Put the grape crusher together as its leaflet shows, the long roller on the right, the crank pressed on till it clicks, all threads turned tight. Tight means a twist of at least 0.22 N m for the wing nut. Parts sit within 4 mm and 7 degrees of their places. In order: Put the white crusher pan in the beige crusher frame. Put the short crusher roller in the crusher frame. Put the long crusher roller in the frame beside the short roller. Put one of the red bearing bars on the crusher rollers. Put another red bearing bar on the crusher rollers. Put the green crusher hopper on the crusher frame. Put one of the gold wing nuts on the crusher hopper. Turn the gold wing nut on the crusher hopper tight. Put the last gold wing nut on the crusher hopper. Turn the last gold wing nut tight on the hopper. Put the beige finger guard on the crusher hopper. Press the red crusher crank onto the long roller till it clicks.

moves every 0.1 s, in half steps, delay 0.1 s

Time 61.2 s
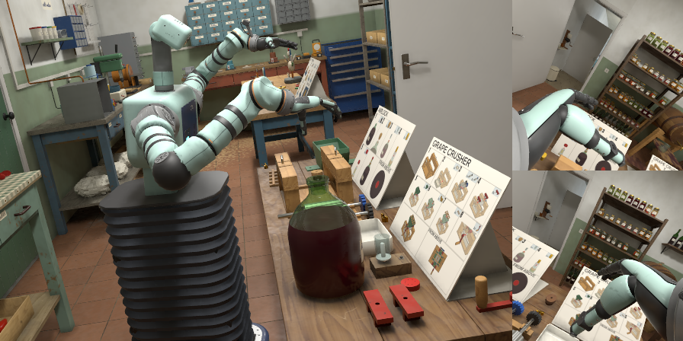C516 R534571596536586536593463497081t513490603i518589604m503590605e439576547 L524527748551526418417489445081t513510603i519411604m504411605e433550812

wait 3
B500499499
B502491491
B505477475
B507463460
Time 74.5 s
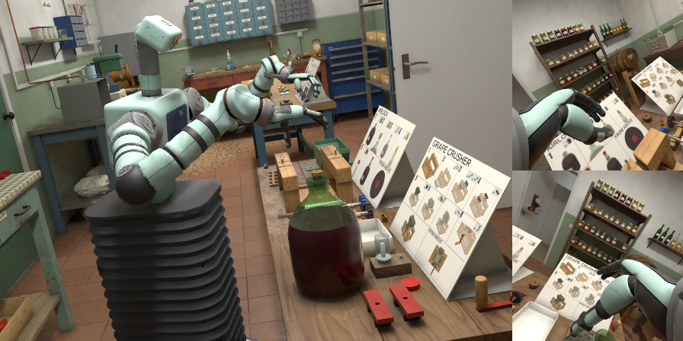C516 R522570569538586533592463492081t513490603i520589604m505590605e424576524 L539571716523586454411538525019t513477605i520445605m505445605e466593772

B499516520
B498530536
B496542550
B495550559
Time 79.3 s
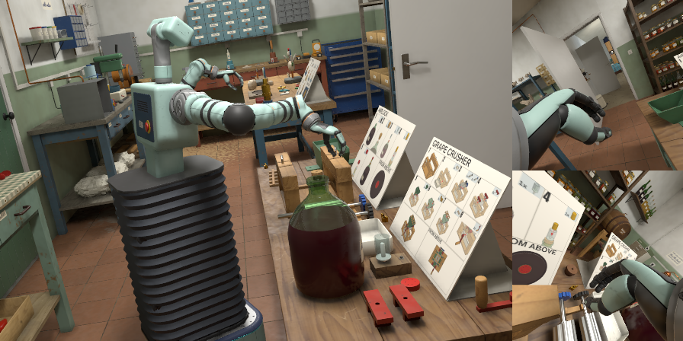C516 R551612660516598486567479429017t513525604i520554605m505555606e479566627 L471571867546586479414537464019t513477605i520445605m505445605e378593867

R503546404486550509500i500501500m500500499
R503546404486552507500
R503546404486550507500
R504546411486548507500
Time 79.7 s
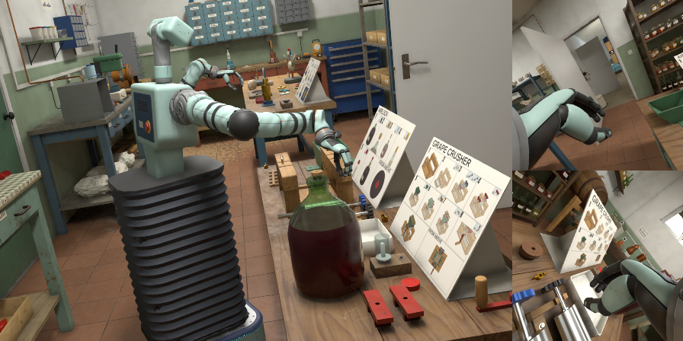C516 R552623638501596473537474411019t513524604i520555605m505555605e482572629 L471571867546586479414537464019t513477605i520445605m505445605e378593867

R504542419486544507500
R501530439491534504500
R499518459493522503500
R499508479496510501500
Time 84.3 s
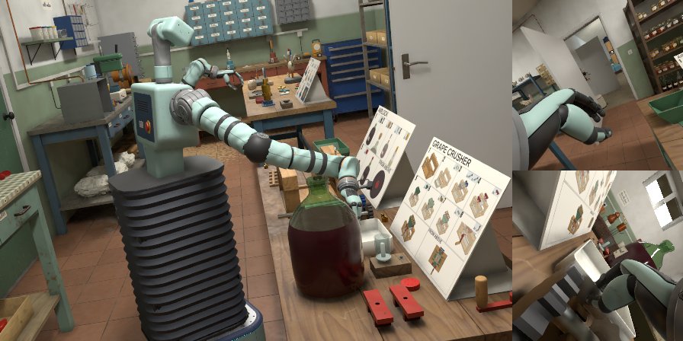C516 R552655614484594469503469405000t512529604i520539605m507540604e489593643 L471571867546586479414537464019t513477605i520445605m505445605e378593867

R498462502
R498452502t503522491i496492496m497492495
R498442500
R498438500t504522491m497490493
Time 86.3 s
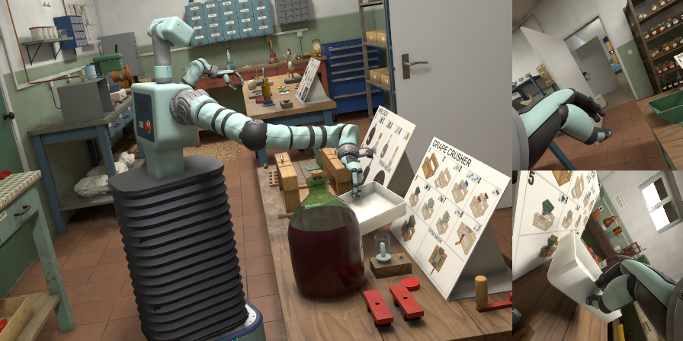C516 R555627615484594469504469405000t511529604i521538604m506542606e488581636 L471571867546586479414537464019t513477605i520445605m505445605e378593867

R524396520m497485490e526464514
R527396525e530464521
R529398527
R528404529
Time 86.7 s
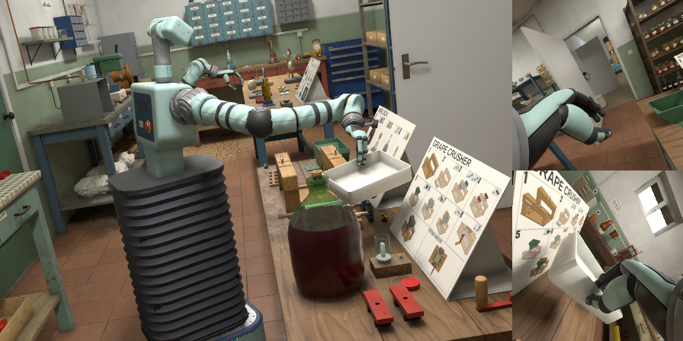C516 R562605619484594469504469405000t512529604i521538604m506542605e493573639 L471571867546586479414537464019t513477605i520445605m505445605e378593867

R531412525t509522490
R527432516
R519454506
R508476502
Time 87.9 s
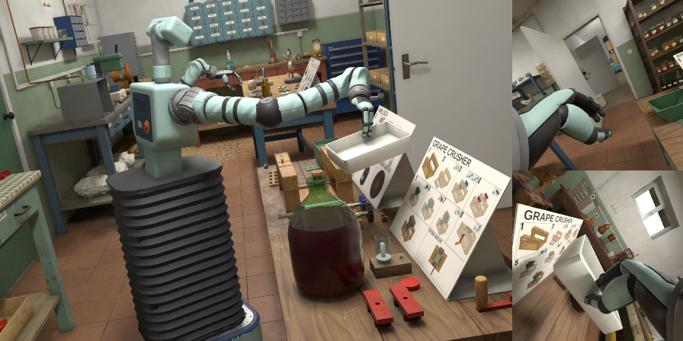C516 R567589624483594469504469405000t514528604i521538604m506541605e499567649 L468571868546586479414537464019t513477605i520445605m505445605e374593867

B463530499
B458535499
B454539499
R497496503 B452540499
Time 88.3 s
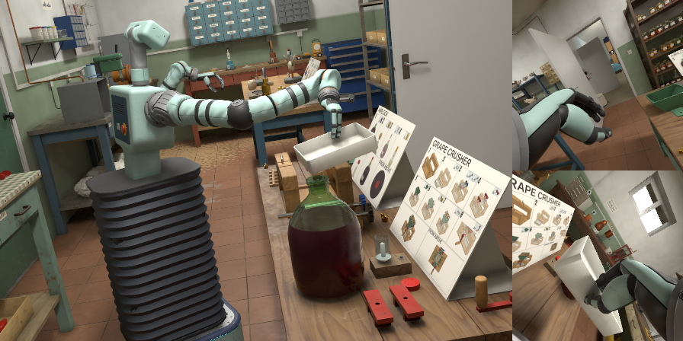C516 R543588628484594469503469405000t515528604i521538604m505540605e479567652 L445571872546586479414537464019t513477605i520445605m505445605e354593871

B451540500
B452539500
Rt505523491i496493497 B455537499
B460533499
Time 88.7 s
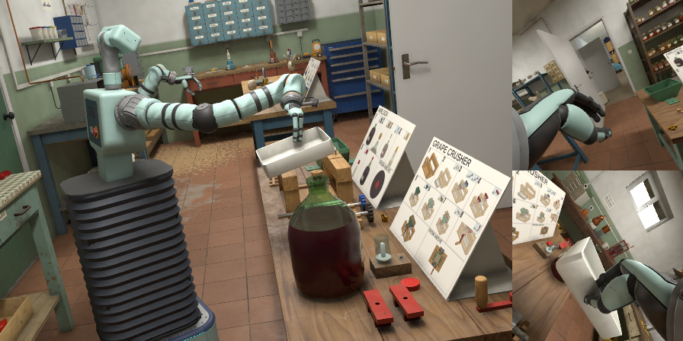C516 R515588634484594469503469405000t515528604i521539604m505540604e452567659 L418571878546586479414537464019t513477605i520445605m505445605e327593877

B466528500
B474522500
Rt503523491m498489493 B482515500
B491508500
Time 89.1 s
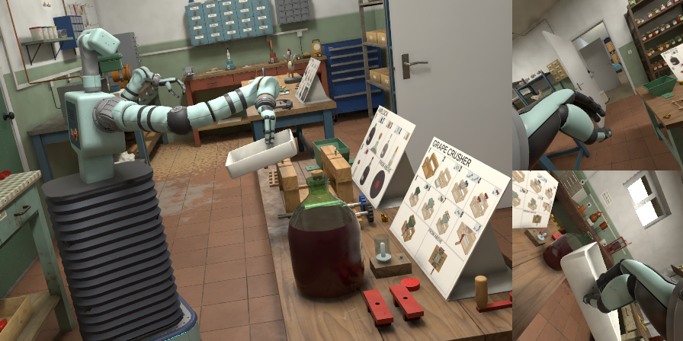C516 R497587638484594469503469405000t517527604i520539605m505538603e432567663 L400571882547586478414538465019t513477605i520445605m505445605e309593882

hold
R505502497498500502500t501523491m499492494
hold
hold
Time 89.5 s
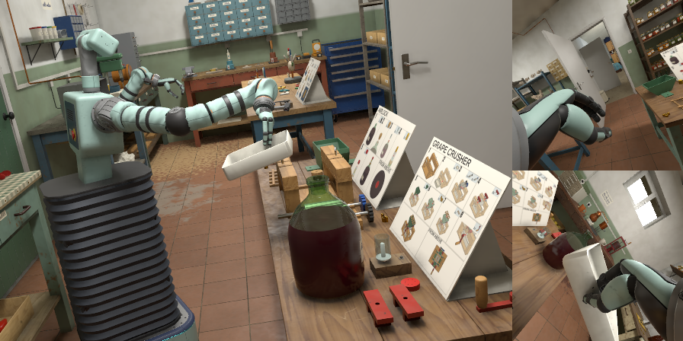C516 R497589638483593468503469405000t517527604i520539605m505538604e429567664 L400571883546586479414537465019t513477605i520445605m505445605e305593882

R490488500t500523491i497493497
hold
hold
hold
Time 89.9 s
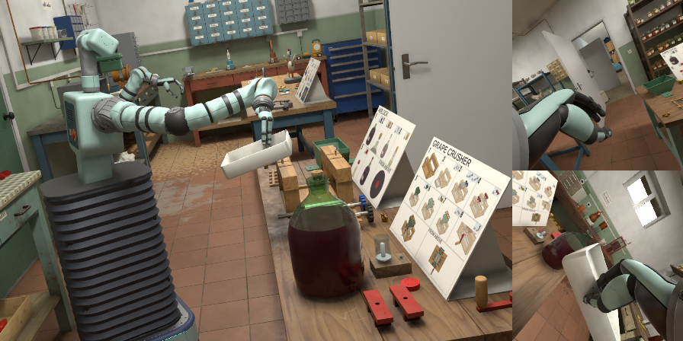C516 R496588638484594468503469405000t516528604i520540605m504538603e429567663 L399571882546586479414537465019t513477605i520445605m505445605e305593882

Rt499523491
hold
hold
hold
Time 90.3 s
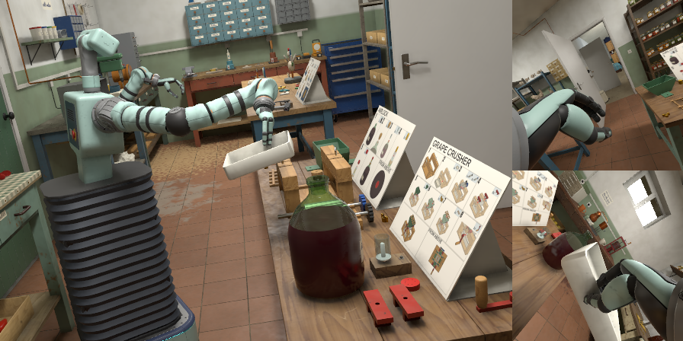C516 R497588638484593468503469405000t515528604i520540605m504539604e429567663 L399571882546586479414537465019t513477605i520445605m505445605e305593882

hold
hold
Rt499523490i498493497
R489500502498498500500
R474506505498496500500
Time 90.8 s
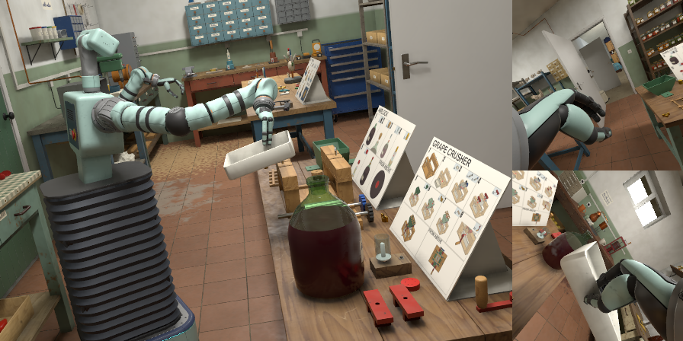C516 R496588638484594468503469405000t515528604i520540605m504539604e429567663 L399571882546586479414537465019t513477605i520445605m505445605e305593882

R455518508498490502500e460490452
R436530512497484503500e441474435
R422540517497478503500t499523490i497495498e434468436
R417544524497474503500e433462444
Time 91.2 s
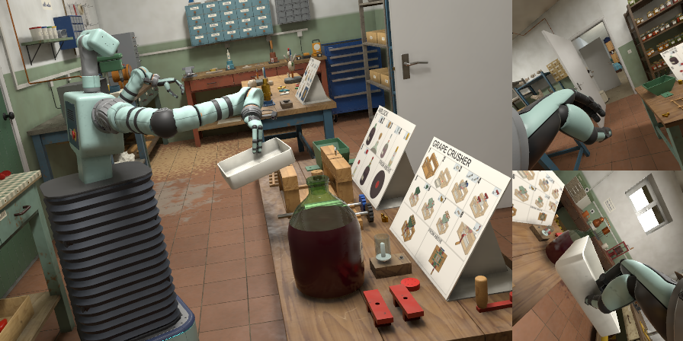C516 R486595641487593465513467407000t513528604i521539604m504541604e420565653 L399571882546586479414537465019t513477605i520445605m505445605e305593882

R419544531497470505500e442462458 Le504500499
R429540535496468507500e453468471
R440536538496468507500e462484477
R450532540495466505500
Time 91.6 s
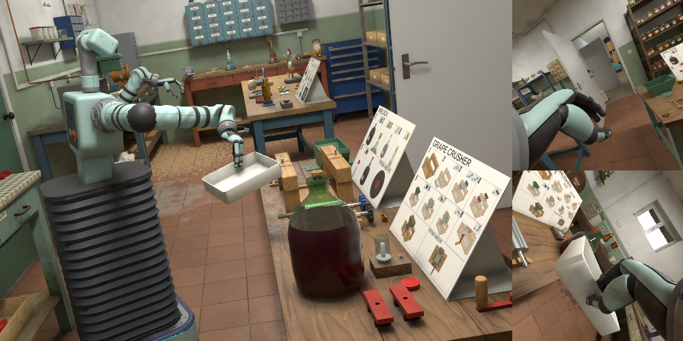C516 R470605648493591460537465414000t511529604i519540605m504541605e407557643 L399571882546586479414537465019t513477605i520445605m505445605e306593882

R455530543495466505500t503522491m499487491
R461530547497466505500
R469528548497466503500
R473528549495464503500
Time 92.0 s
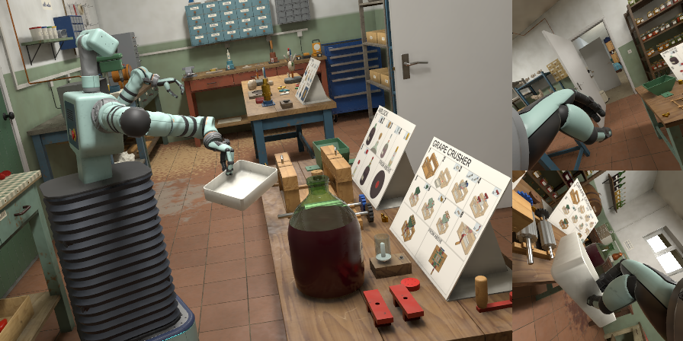C516 R462613658501590456559464428000t510529604i519539605m506543605e401559640 L399571882546586479414537465019t513477605i520445605m505445605e306593882

R476528554495464503500
R481528557495466503500t507521491m497485490
R483530558495466503500
R485530558497464503500
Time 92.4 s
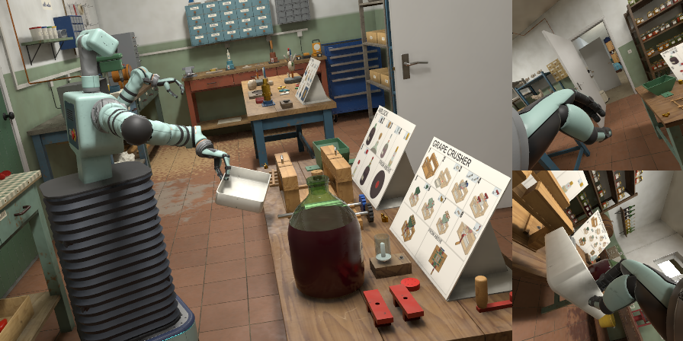C516 R458620670511588454577464448000t507530603i519539604m506544606e401564640 L399571882546586479414537465019t513477605i520445605m505445605e306593882

R486532561497464503500t510521492i499495498m497483489
R489532565497464503500
R491534568497464503500
R491536568495464503500
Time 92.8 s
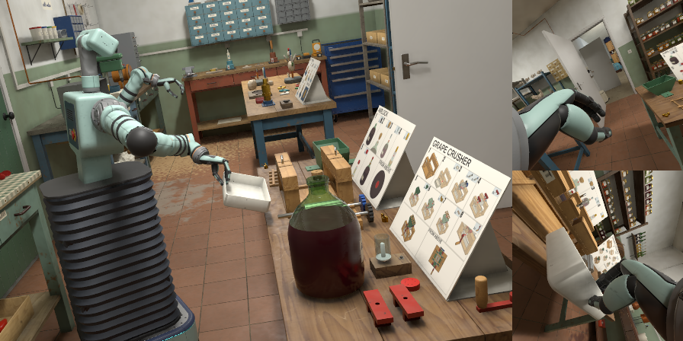C516 R456628684520587456590466472000t508530603i520538604m506544606e402574641 L399571882546586479414537465019t513477605i520445605m505445605e306593882

R493538570498464502500t511521492i498495498m497482488
R492540572498464502500
R493540570497466503500
R493538566497468503500t511522491i497495498e521530527
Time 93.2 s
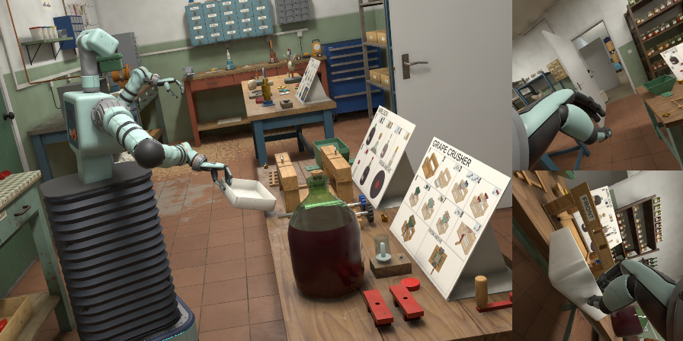C516 R455638700529587459595468499000t509530603i520538604m506543606e405585646 L399571883546586479414537465019t513477605i520445605m505445605e306593882

R495532558498472502500e521522525
R498524545500478502500
R498514528500486500500
R497504514
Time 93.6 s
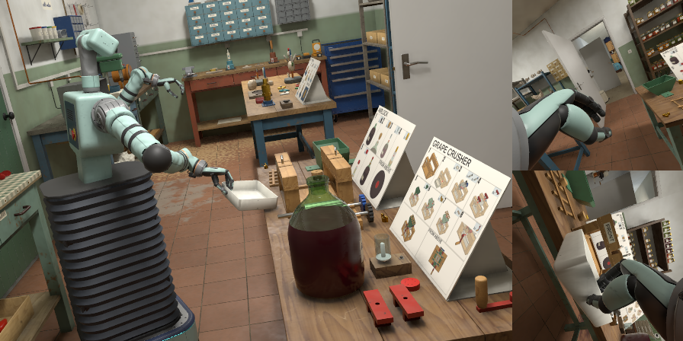C516 R455645711534587463594470517000t511529604i519539604m506542605e409591652 L399571883546586479414537465019t513477605i520445605m505445605e306593882

Rt510522491m497483488
hold
hold
R498496500502500498500
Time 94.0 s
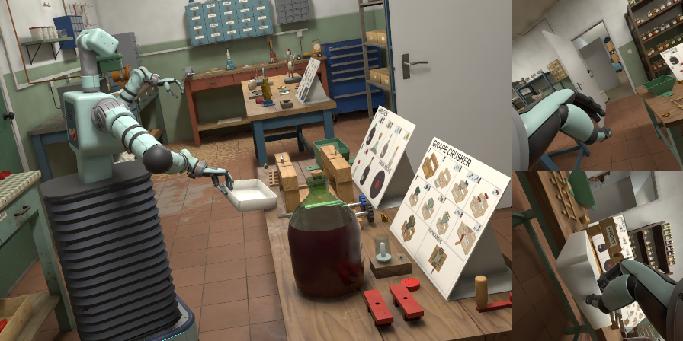C516 R455646713535586464594470518000t512529604i519539604m506542605e409593653 L399571883546586479414537465019t513477605i520445605m505445605e306593882

hold
hold
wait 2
R498496498
hold
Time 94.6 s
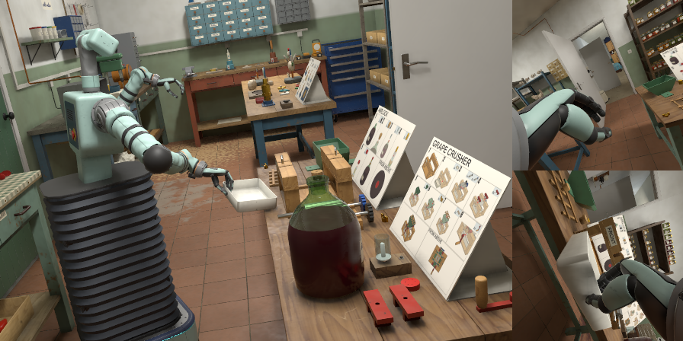C516 R455646713535587465594470518000t512529604i519539605m506542605e409592652 L399571883546586479414537465019t513477605i520445605m505445605e306593882

hold
hold
R502496500497508493500
R504496499492518488500
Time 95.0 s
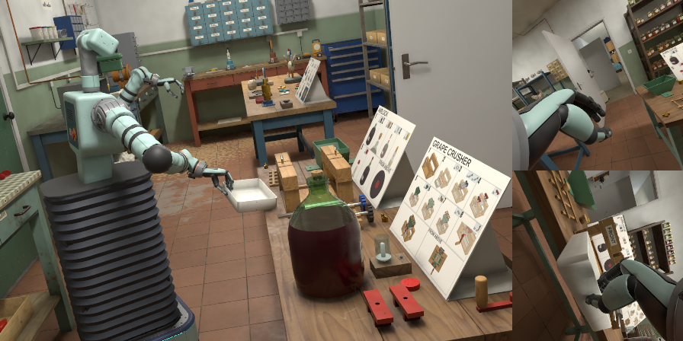C516 R455646712535587465594470518000t512529604i519539605m506542605e409592652 L399571883546586479414537465019t513477605i520445605m505445605e306593882

R506496499491524484500
R510496500492526482500
R516496502491526484500
R524496501493522486500e501542541
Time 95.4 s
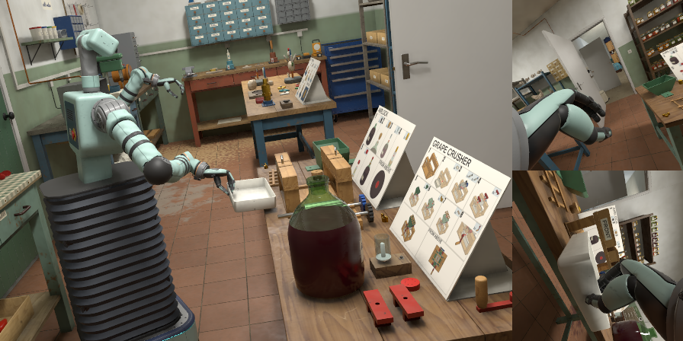C516 R457646712536581454592461504000t513529604i519539605m506542605e406604659 L399571883546586479414537465019t513477605i520445605m505445605e306593882

R534496504496514489500e518514531
R542498503e524496520
R545498502498500498500e528486512
R543498501
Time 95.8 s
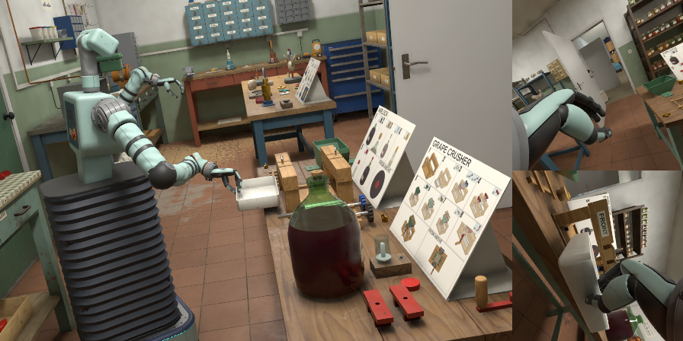C516 R464646712535577447589456495000t513529604i519539605m506542605e408609665 L399571883546586479414537465019t513477605i520445605m505445605e306593882

R534496502
R526496502
R514496501
R504496499
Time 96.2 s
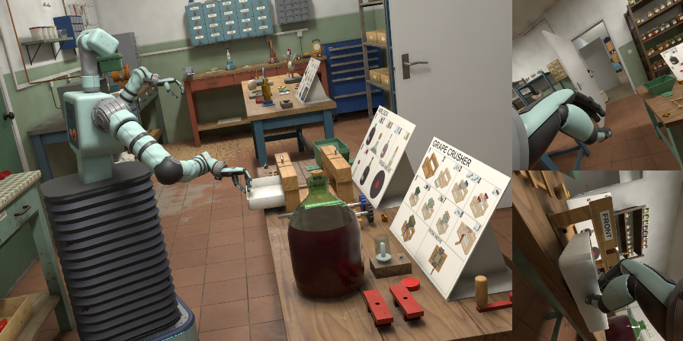C516 R473647713535577447590456495000t513529604i519539605m506542605e413607667 L399571883546586479414537465019t513477605i520445605m505445605e306593882

hold
hold
hold
R512496501498500498500
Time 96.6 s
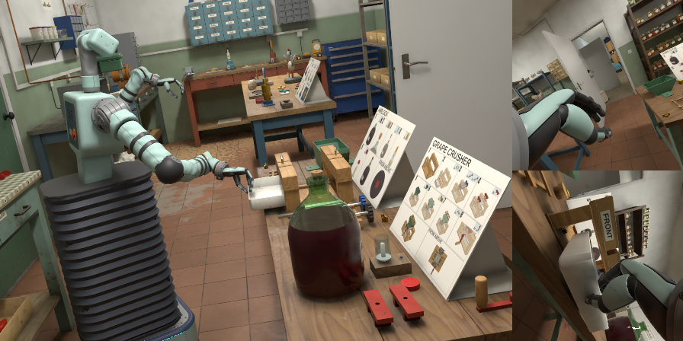C516 R474647712536577447590456496000t513529604i519539605m506542605e413606667 L399571883546586479414537465019t513477605i520445605m505445605e306593882

R528498502497500497500
R539500500497498497500
R545498502497498497500e529482517
R547498502496498499500
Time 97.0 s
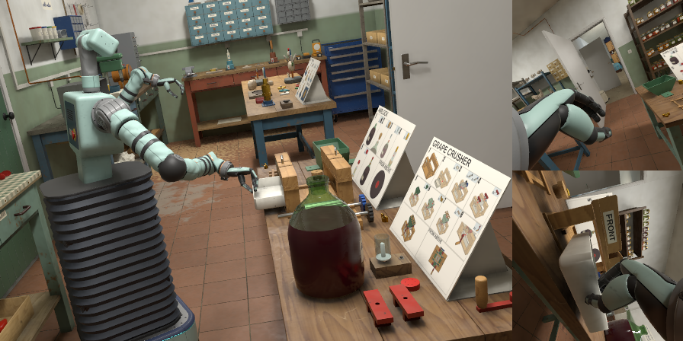C516 R480647713536576446589455497000t513529604i519539605m506542605e416605669 L399571883546586479414537465019t513477605i520445605m505445605e306593882

R547498502496498499500
R541500501497498497500
R533502501
R520508502498500498500
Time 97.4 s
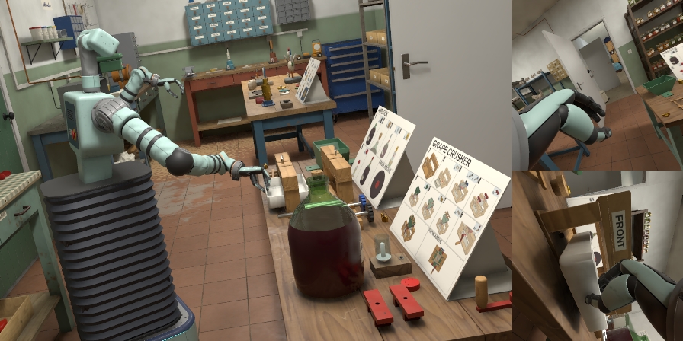C516 R490648713537574443589455499000t513529604i519539605m506542605e422602674 L399571883546586479414537465019t513477605i520445605m505445605e306593882

R510510502
R504512499
R504512499
Rt507522490i499495498m498484488
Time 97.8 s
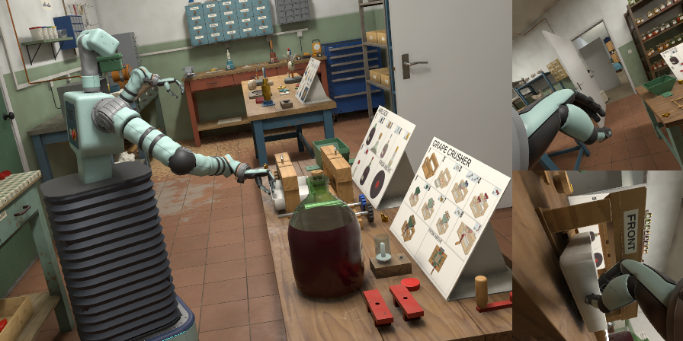C516 R494651713537573443589455499000t513529604i519539605m506542605e423603676 L399571883546586479414537465019t513477605i520445605m505445605e305593882

R498498500
hold
hold
hold
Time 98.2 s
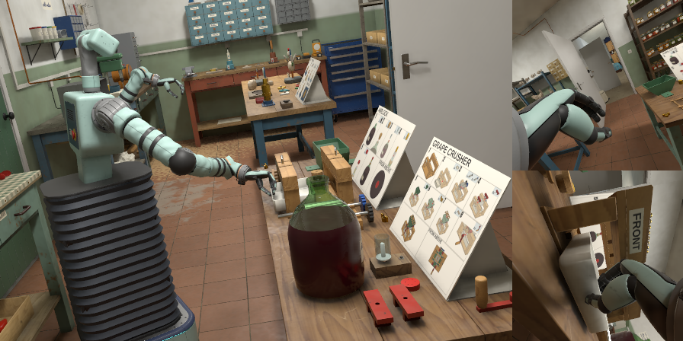C516 R494653713537573443589455499000t513529604i520539605m505541605e423603677 L399571883546586479414537465019t513477605i520445605m505445605e305593882

R498496500500500500500t503512496i499498499m499492495
Rt500500501i499500500m500499500
Rt500499500i500501500m500501500
Rt501499500i500502501m502502500
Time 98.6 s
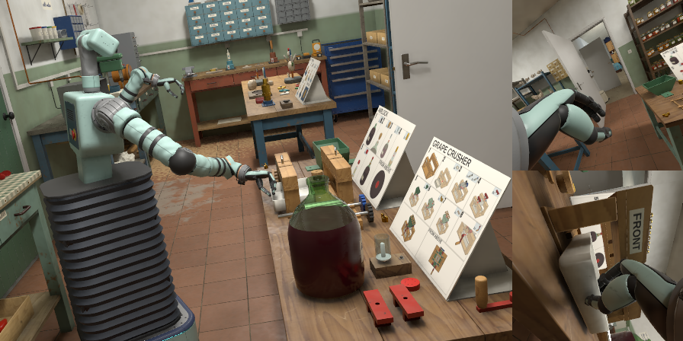C516 R494653713537574443589455499002t512527605i520539605m504542605e423603677 L399571883546586479414537465019t513477605i520445605m505445605e305593882

R498498500t501499499i500503501m500502499
Rt501499499i501504501m500503499
Rt501493500i501515501m500511500
Rt501488500i500514500m501514501
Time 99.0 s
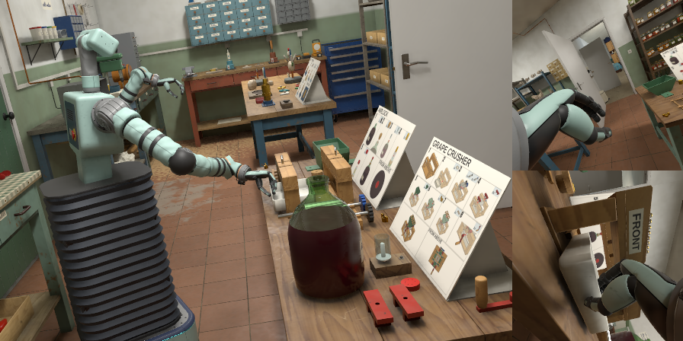C516 R494653713537573443589455499006t513525604i520542606m504545605e423603677 L399571883546586479414537465019t513477605i520445605m505445605e306593882

Rt500491501i500515500
Rt499497500i499509499
Rt499502501
Rt500504500
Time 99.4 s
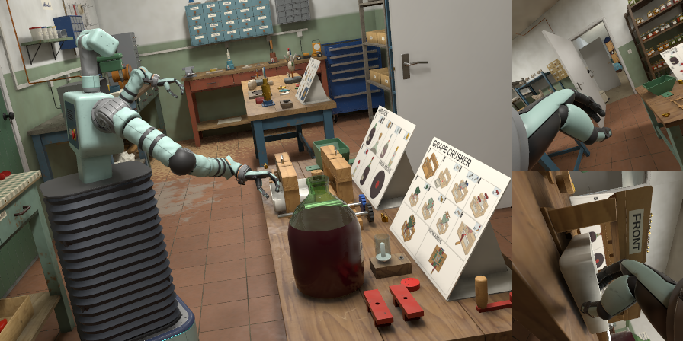C516 R494653713537573443589455499029t513516604i520558606m505558606e423603677 L399571883546586479414537465019t513477605i520445605m505445605e306593882

hold
hold
R496480499
R492462498t500501500e505484489
R491448496502500500500e504478482
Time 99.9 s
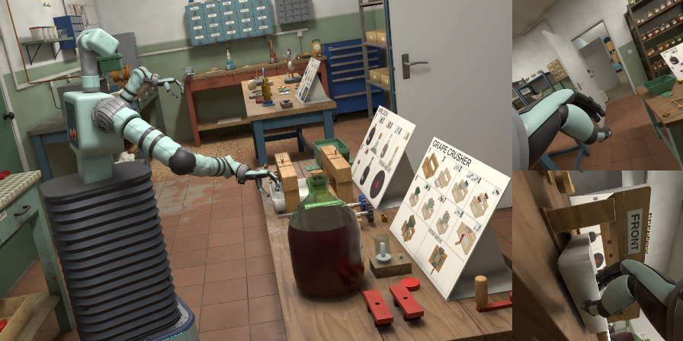C516 R494651713537573443589455499027t513519605i520559605m505558606e423603676 L399571883546586479414537465019t513477605i520445605m505445605e306593882

R488436497504500499500e501480478
R484426497511502496500e498480473
R483422494517504496500e494480470
R485420493524504493500e492478470
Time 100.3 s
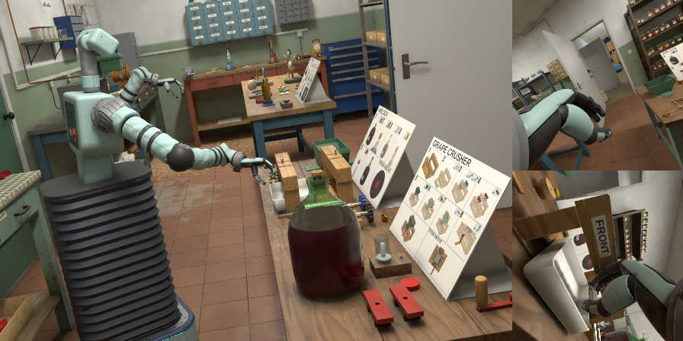C516 R491638713538576447589454497026t513520605i520559605m505558606e423598671 L399571883546586478414537465019t513477605i520445605m505445605e306593882

R486420491528506492500e491478469
R486422491533506491500e489478469
R488426489539506488500e487478468
R490440488544508487500e481480465
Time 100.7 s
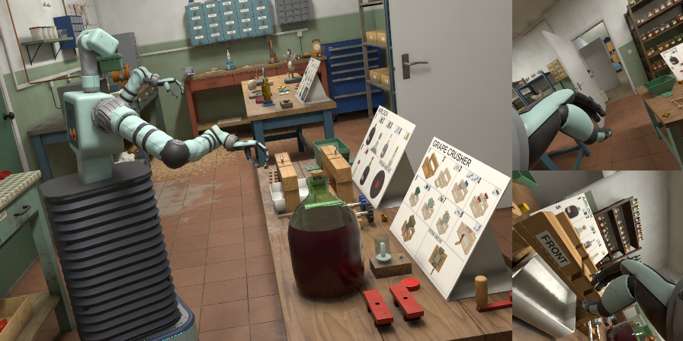C516 R488621712541583463585451484026t513520605i520559605m505558606e420592663 L399571883546586479414537465019t513477605i520445605m505445605e306593882

R491458486548508488500
R493484486550508487500
R493512486551508485500
R493540486548508486500
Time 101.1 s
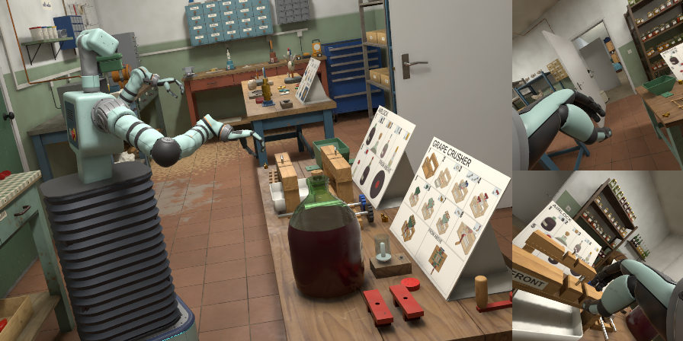C516 R487612711548587492579453461026t513520605i520559605m505558606e415589655 L399571883546586479414537465019t513477605i520445605m505445605e306593882

R493558486546506488500e460520479
R492570490539506488500e460526485
R490574492535506489500
R487576493530504492500e452556504
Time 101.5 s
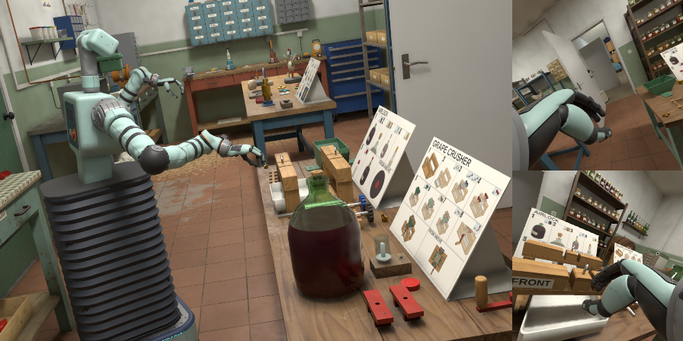C516 R486624709557580519572462442026t513520605i520559605m505558606e405593650 L399571883546586479414537465019t513477605i520445605m505445605e306593882

R487576495526504494500e444570514
R489572495524504493500e440572521
R487570495522504493500e439568527
R489564495520502494500e446558529
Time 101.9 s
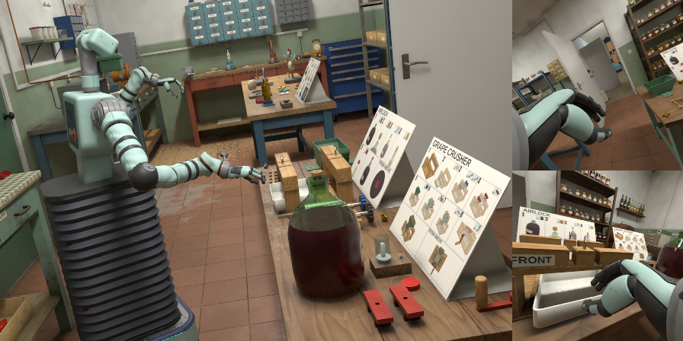C516 R484641709562571534568472432026t513520605i520559605m505558606e394607653 L399571883546586479414537465019t513477605i520445605m505445605e306593882

R495552497515502495500e459546530
R507540497511502496500e477536532
R520528500507502497500e495528532
R536512502
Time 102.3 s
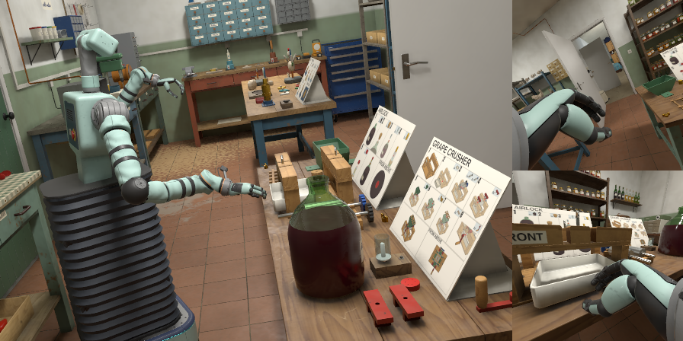C516 R484654708565564541566478428026t513520605i520559605m505558606e384618660 L399571883546586479414537465019t513477605i520445605m505445605e306593882

R549502501
R555498500
R555496502
R547496502
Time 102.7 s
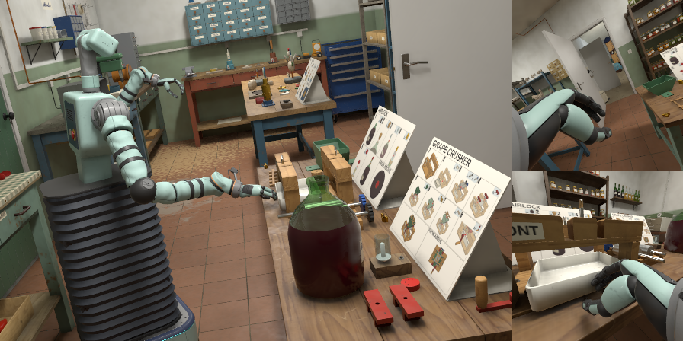C516 R494656709566563541566479428025t513520605i519558605m505558606e391619665 L399571883546586479414537465019t513477605i520445605m505445605e306593882

R539496500500500500500i501501501
R531496501i501502501e528492510
R522496501e523492507
R518496500
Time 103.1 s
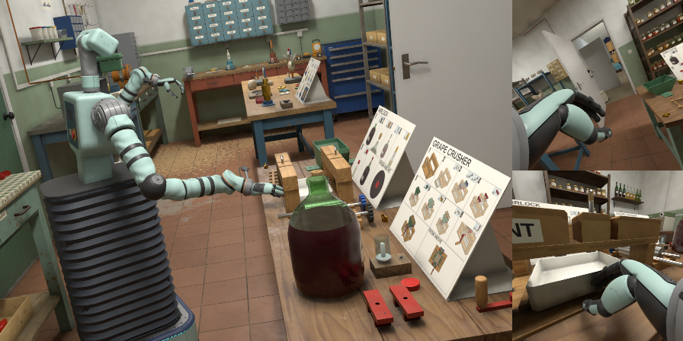C516 R503656709566563541566479428026t513520605i520558606m505558606e398618668 L399571883546586479414537465019t513477605i520445605m505445605e306593882

R515496499
R508496500i500501500
R502498498
hold
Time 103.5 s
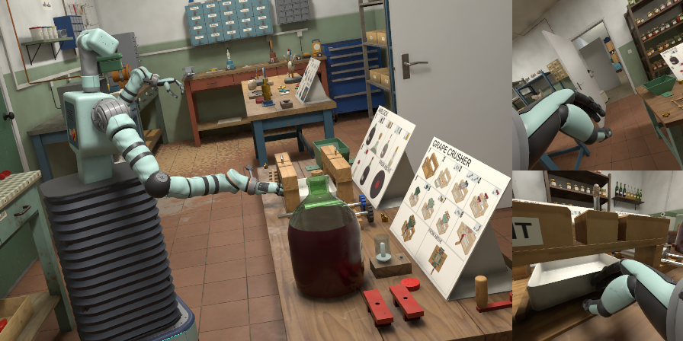C516 R507656709566563541566479428026t513520605i520558606m505558606e401618670 L399571883546586479414537465019t513477605i520445605m505445605e306593882

Ri500502500
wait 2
R486494499i500502500
R468492497
R450490495i500500499
